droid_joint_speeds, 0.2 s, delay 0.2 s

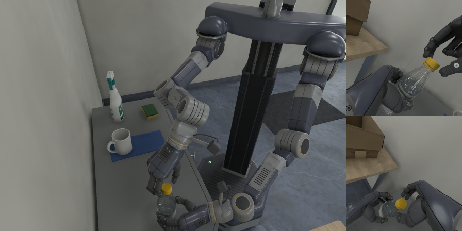R joints 8 74 -51 60 23 -91 52, 676 -102 219, 0 0 -100, 94 -33 0, 42, tips 14 18 124, 24 76 125, 6 76 125, -10 41 65, -21 39 60. L joints -4 54 -30 24 111 -42 -18, 681 -102 103, -13 -95 -29, -99 14 0, 53, tips 13 -12 124, 22 -80 125, 4 -80 126, -12 -81 121, -27 -75 109. Torso joints 580. Camera 1010 103 811, -68 -37 -64, -47 88 -1

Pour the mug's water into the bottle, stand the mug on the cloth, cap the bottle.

[0.00, 0.00, -0.01, 0.01, 0.00, 0.01, -0.04, 0.66, 0.000, 0.000, 0.000, 0.000, 0.000, 0.000, 0.000, -0.005, 0.000, 0.000, 0.000, 0.000, 0.000, 0.000, 0.000, 0.00, 0.00, 0.00, 0.00, 0.00, 0.00, 0.00, 0.60, 0.000, 0.000, 0.000, 0.000, 0.000, 0.000, 0.000, 0.000, 0.000, 0.000, 0.000, 0.000, 0.000, 0.000, 0.000, 0.000]
